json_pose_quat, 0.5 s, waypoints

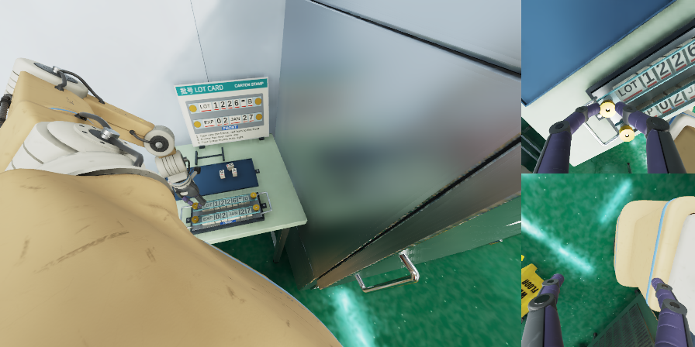R -3 -303 597, 0 0 -100, 0 100 0, 126, tips 0 -74 146, 0 74 147. L 145 475 915, 1 1 -100, 41 -91 -1, 19, tips 0 18 146, 0 -18 146. Base. Head 43 50. Camera 69 55 1519, 46 44 -77, 68 -73 0
{"right": {"position": [-0.003, -0.303, 0.597], "rotation": [0.001, 0.000, -1.000, 0.001], "gripper": 0.126, "thumb": [0.000, -0.074, 0.146], "index": [0.000, 0.074, 0.147]}, "left": {"position": [0.145, 0.475, 0.915], "rotation": [0.004, -0.977, -0.211, -0.004], "gripper": 0.019, "thumb": [0.000, 0.018, 0.146], "index": [0.000, -0.018, 0.146]}, "base": [0.000, 0.000, 0.000], "head": [0.754, 0.880]}

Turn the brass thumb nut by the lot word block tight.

{"right": {"rotation": [0.000, 0.000, -1.000, 0.001]}, "left": {"position": [0.142, 0.474, 0.915], "rotation": [0.001, -0.986, -0.165, -0.001], "gripper": 0.029, "thumb": [0.000, 0.022, 0.146], "index": [0.000, -0.022, 0.146]}, "base": [0.000, 0.000, 0.001]}
